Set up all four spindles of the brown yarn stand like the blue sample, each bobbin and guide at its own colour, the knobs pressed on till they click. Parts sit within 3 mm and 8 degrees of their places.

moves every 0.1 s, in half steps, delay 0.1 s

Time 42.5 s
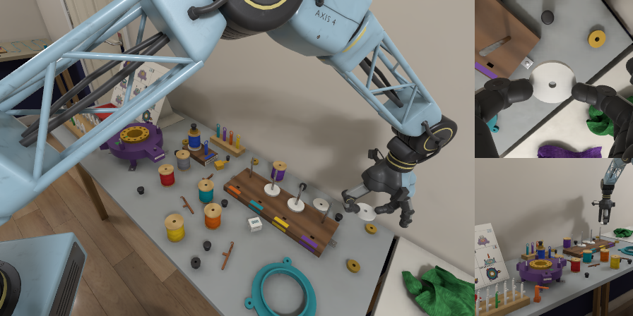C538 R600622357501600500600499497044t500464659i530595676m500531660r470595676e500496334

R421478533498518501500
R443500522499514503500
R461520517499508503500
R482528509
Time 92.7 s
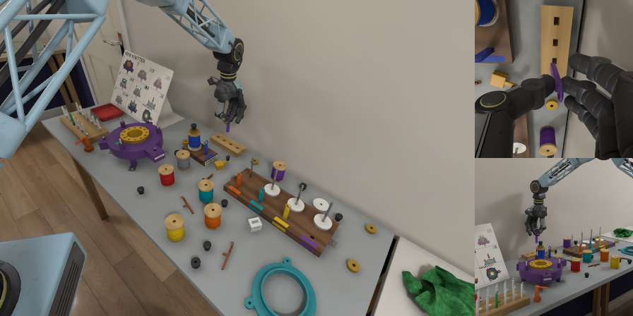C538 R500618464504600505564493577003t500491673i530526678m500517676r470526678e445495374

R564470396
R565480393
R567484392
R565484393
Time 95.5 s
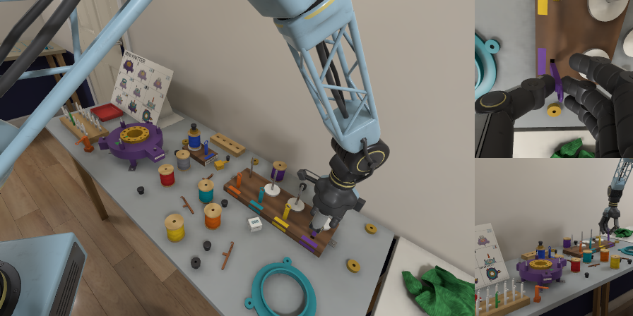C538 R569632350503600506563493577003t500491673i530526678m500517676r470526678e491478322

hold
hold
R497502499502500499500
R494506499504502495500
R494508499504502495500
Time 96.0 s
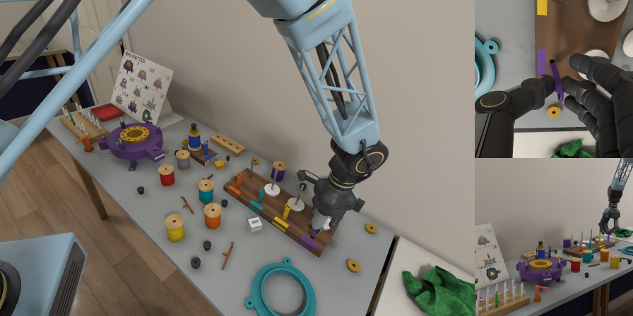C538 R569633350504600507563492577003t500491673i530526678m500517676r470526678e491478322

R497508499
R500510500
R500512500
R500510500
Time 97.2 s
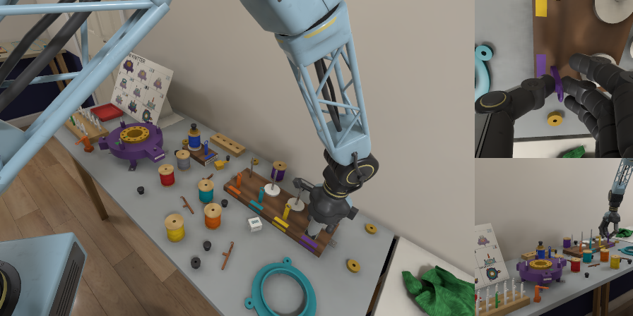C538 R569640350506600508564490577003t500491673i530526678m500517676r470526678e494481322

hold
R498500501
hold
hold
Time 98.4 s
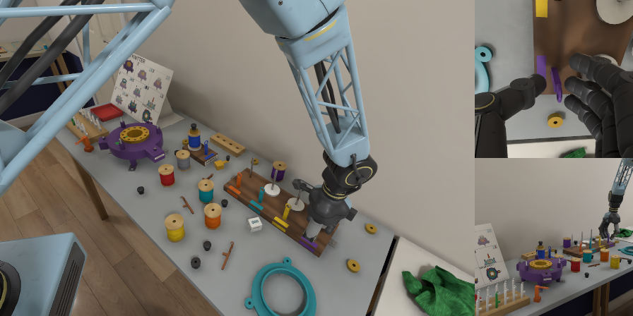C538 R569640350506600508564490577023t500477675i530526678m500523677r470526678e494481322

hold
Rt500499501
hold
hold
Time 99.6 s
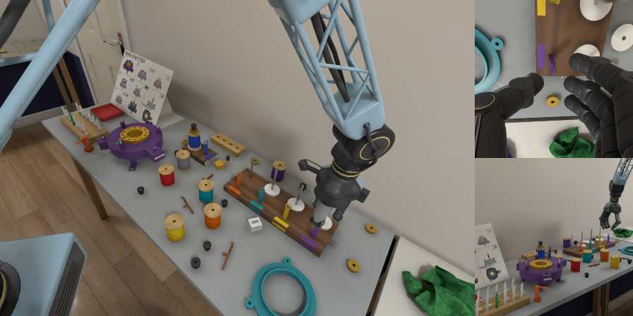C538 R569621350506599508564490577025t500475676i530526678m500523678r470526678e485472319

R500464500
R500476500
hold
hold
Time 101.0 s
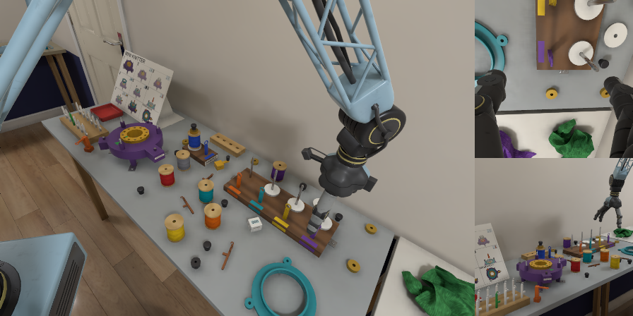C538 R569614350506600508564490577148t500415679i530617663m500586680r470617663e481468317

Ri500505496
R499498503t500500499m500499500
R498498511500494500500t500504499m500496499
R496498524500486500500t500508500m500492500
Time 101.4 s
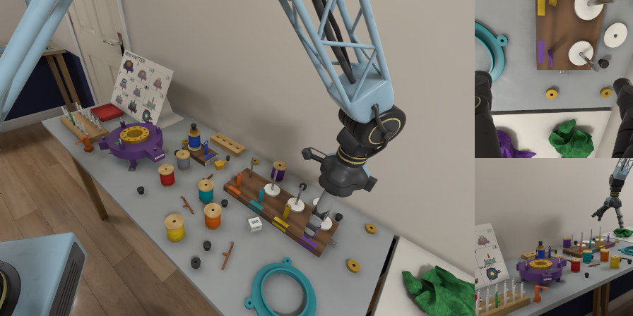C538 R569614351506600508563490577153t500409676i530625657m500589679r470625657e481468317

R489500547500472500500t500510499m500491499
R484500569498460501500t500511500m500490500
R481498590498448501500t500509500m500490500
R480496600498442501500t500507500m500489500
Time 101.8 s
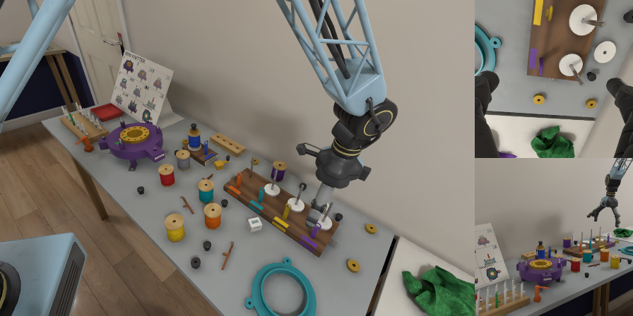C538 R567614359504600509549491587136t500419676i530625657m500578678r470625657e482469319

R477496607498440501500t500506500m500489500
R476498608498438501500t500506500m500489500
R477498609499438498500t500507499m500489500
R477498607499438498500t500507499m500489500
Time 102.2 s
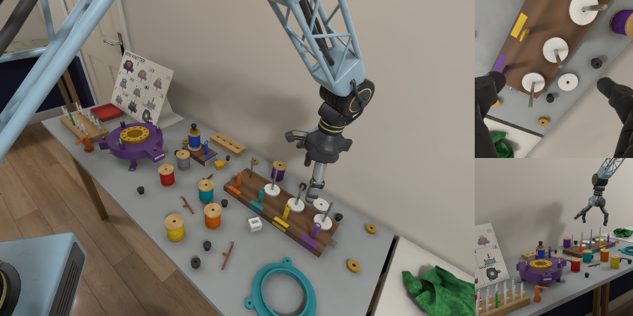C538 R562613380499600508509493599116t500427677i530625657m500565678r470625657e484474325

R477498607499440498500t500508499m500488500
R477502607498440501500t500508500m500488500
R479510605500440500500t500509500m500488500
R477522602499442498500t500509500m500495500
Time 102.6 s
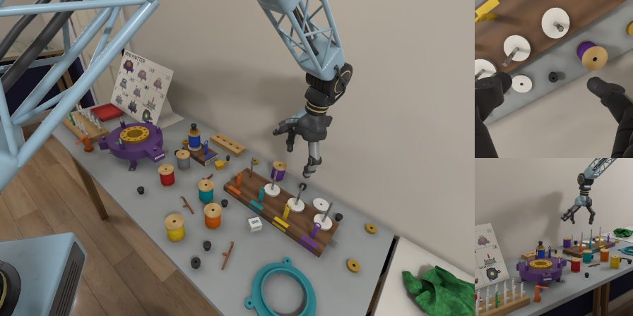C538 R557613404496600505461494592091t500436676i530625657m500550678r470625657e488484335

R480540588501450497500t500510500m500495500
R484556569499460498500t500509500m500496500
R492562543502474499500t500509500
R494556525502488499500t500510500m500498500
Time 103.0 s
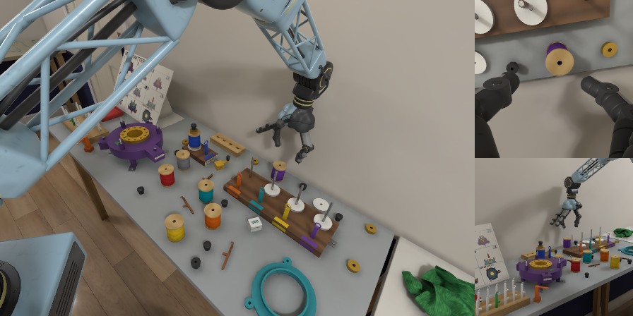C538 R554620420496600503435495575076t500445676i530625657m500545678r470625657e490492342

R498540508502496499500t500504500i500499501m500493499r500499501
R499524503t500515498i500496503m500476494r500494505
R500512500t500501500i500499500m500501500r500500501
Rt500502500i500501499r500501499
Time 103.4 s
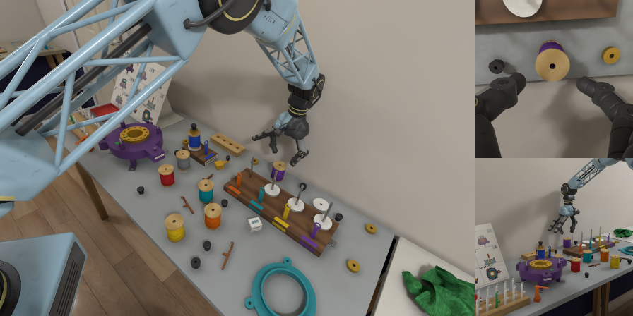C538 R553630423496600503430495571059t500454676i530624658m500536677r470624658e492498345

R499500498
hold
hold
hold
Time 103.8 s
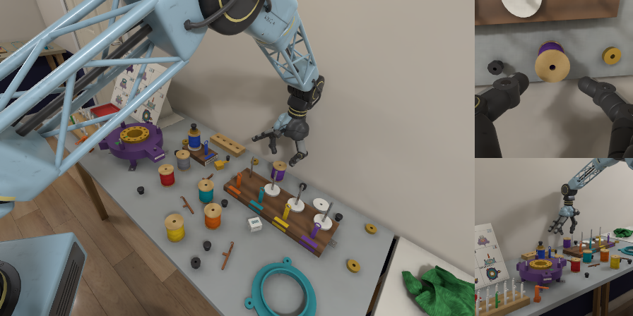C538 R553630423496600503430495571063t500456676i530625657m500542678r470624657e493498345

R499504498
R496510498
R495524496
R495532496
R496538498
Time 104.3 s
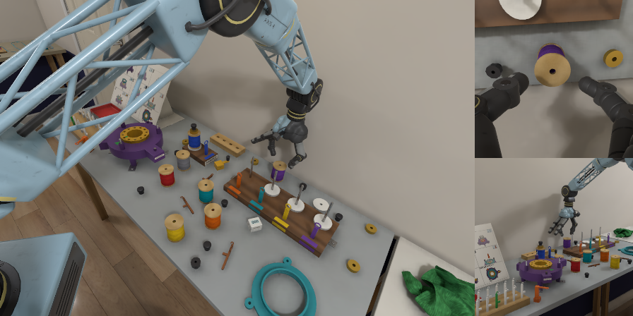C538 R552633422496600503430495571064t500456676i530625657m500542678r470624657e493499346

R499536498
R499534498
R499528498
R500518500
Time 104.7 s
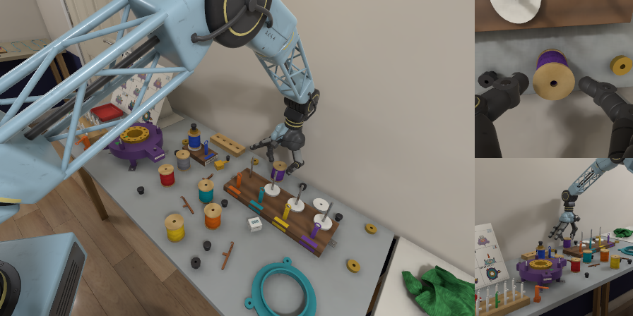C538 R552641422496600503430495571064t500456676i530625657m500542678r470624657e495503347

R500508500
R500504500
hold
hold
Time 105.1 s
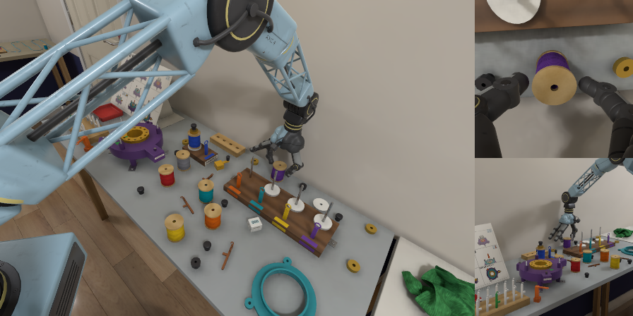C538 R552643422496600503430495571064t500456676i530625657m500542678r470624657e495504348

hold
Rt500503500m500496500
R497500499t500505500m500495500
Rm500495500
R498500501t500505500m500495500
Rt500505500m500495500
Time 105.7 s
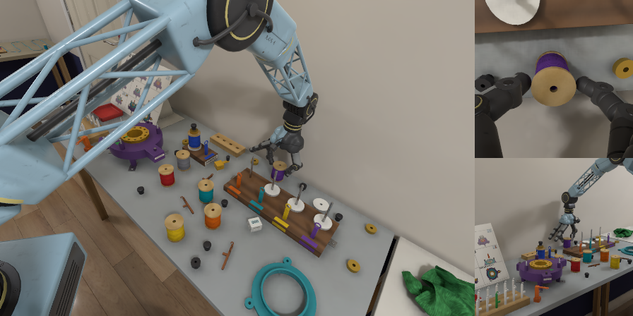C538 R552643422496600503430495571054t500460676i530625657m500537678r470624657e495504348

Rt500505500m500495500
Rt500505500m500495500
Rt500505500m500495500
Rt500505500m500495500
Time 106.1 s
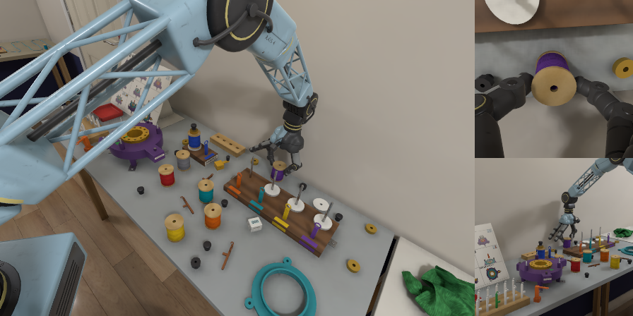C538 R552643422496600503430495571044t500465676i530625657m500532678r470624657e495504348

Rt500502499m500497499
Rt500505499i500497503m500492498r500497503
Rt500508498i500493506m500486496r500493506
R499498498t500510498i500493506m500485496
R499488498i500492506m500484496r500492506
R501472497t500511497i500492506r500492506
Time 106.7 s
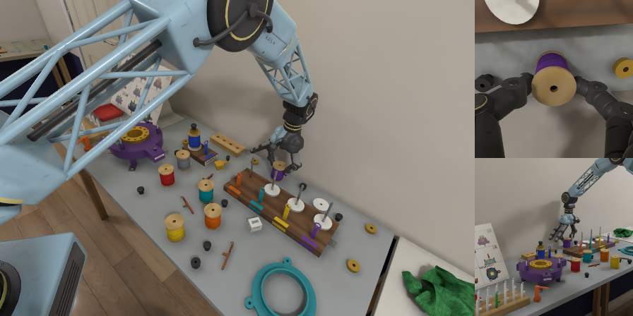C538 R552643422496600503430495571041t500466676i530619662m500530678r470618662e495504348

R504446495500502500500i500492506r500492506
R506422487500504500500i500492505r500492505
R516406469500512500500i500492505r500492505
R525400449500518500500i500492505r500492505
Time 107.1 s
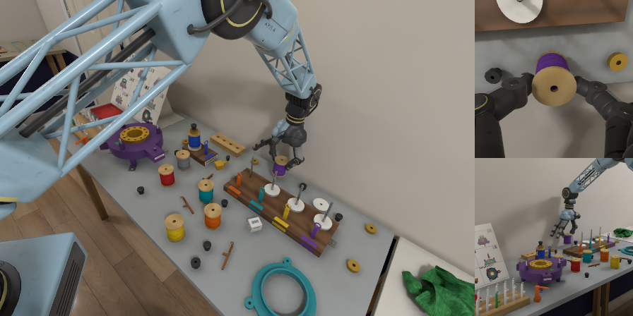C538 R553633421496600503431495572041t500466676i530610668m500531678r470610668e493498345

R536410430498524501500i500492505r500492505
R542424417498528501500r500492504
R550440407498532501500
R550448400500536500500
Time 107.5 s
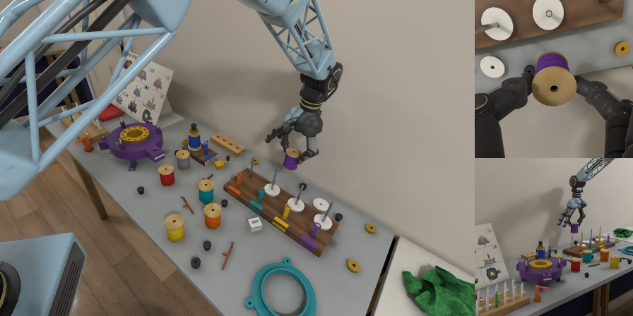C538 R561614406497600504446495584041t500467676i530601674m500531678r470599674e490484332

R551458397500536500500r500496501
R553462396498536501500
R554464398498536501500
R552466399498536501500
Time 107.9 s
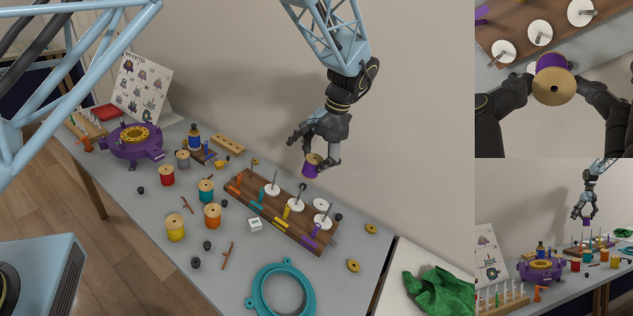C538 R570606388498600504466495594041t500467676i530600675m500531678r470595676e489479325

R545478410500532500500
R539498423500526500500
R526524448498518501500
R517536470497510499500
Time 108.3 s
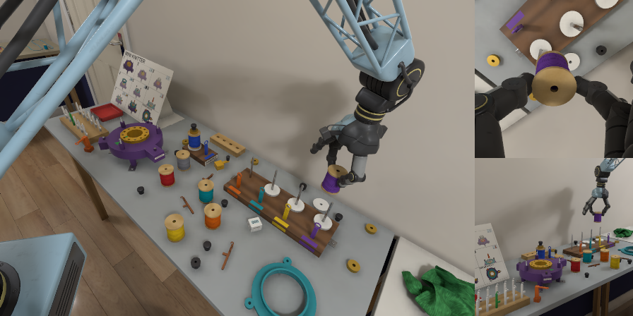C538 R579602369499600505488495599041t500467676i530600675m500531678r470594676e491475317

R505534490
R501524497
R499510498500500500500
hold
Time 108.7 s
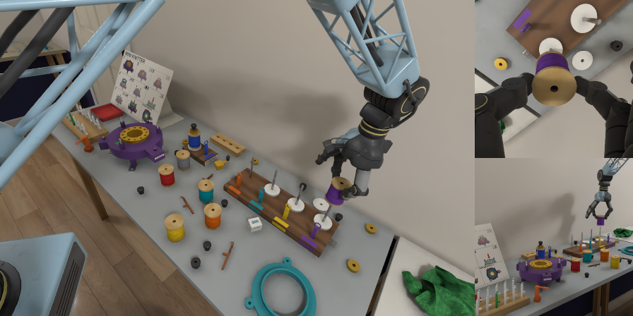C538 R581608365499600504492496600041t500467676i530600675m500531678r470594676e493478317

hold
hold
R500502500502500499500
R501506502
R501508502502500499500
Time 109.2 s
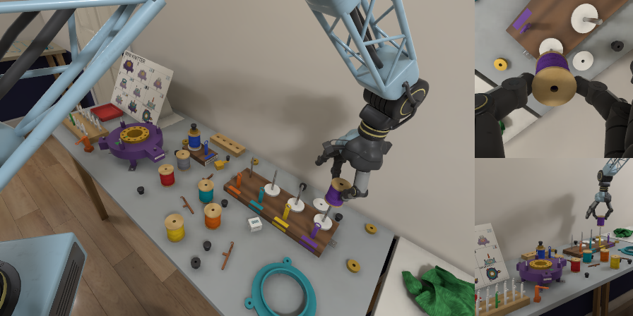C538 R581609365499600505492495600041t500467676i530600675m500531678r470594676e494478317

R501508502
R500510500
R499510498
R500510500
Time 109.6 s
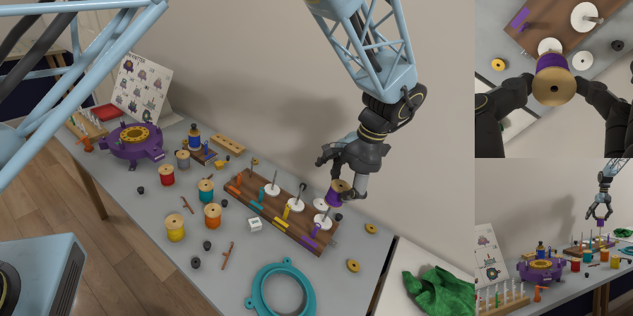C538 R582610365499600505492495600041t500467676i530600675m500531678r470594676e494479317

R500508500
R500506500
hold
hold
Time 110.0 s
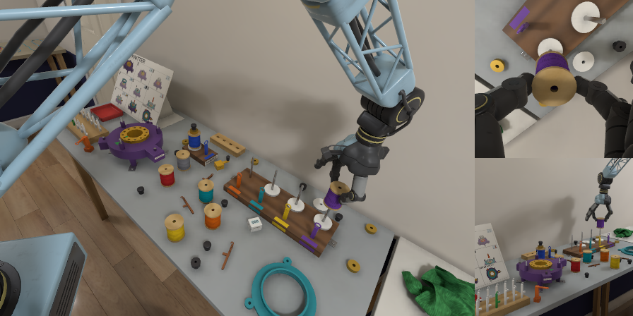C538 R582612365499600505492495600041t500467676i530600675m500531678r470594676e495479318

R500500500
hold
R500504500
R500512500
R500530500501500502500
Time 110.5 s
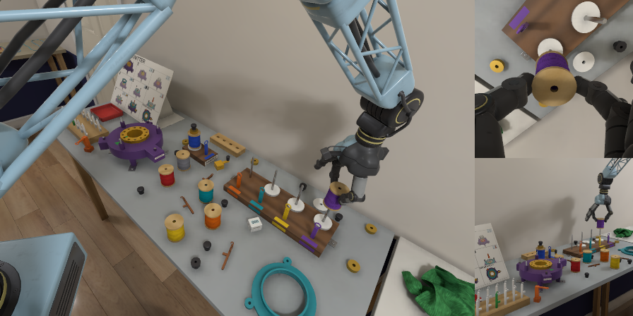C538 R582613365499600505492495600041t500467676i530600675m500531678r470594676e495480318

R500550500
R500564500
R498568501
R498562501
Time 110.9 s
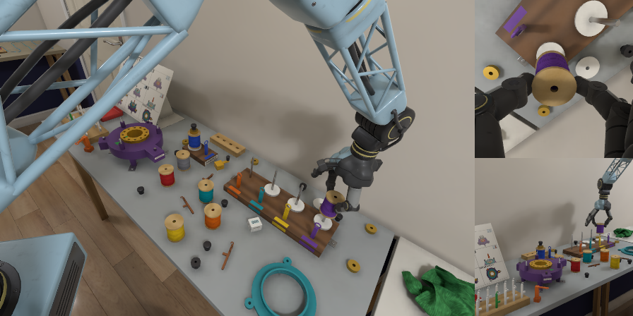C538 R582624365498600505492495600041t500467676i530600675m500531678r470594676e499484319

R499552498
R500536500
R500522500
R500512500
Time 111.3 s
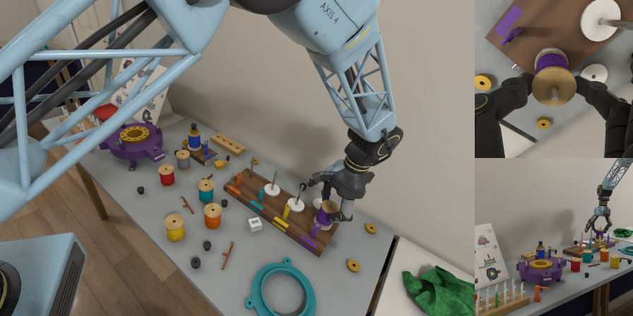C538 R582633365498600505492495600041t500467676i530600675m500531678r470594676e502489321

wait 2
Rt500507499m500488497
R500502500t500502499m500496499
Rt500499500m500501500
hold
Rt500499500m500501500
Rt500499500
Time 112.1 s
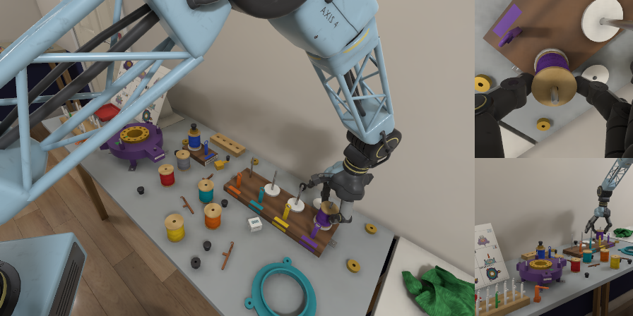C538 R582635365499600505492494600044t500465676i530600675m500532678r470594676e503490321

R500492500t500497500i500503498m500503500r500504498
R500480500t500493500i500510494m500508500r500512494
R500460500t500490500i500514491m500510500r500516491
R497444499t500492500i500515490r500521488
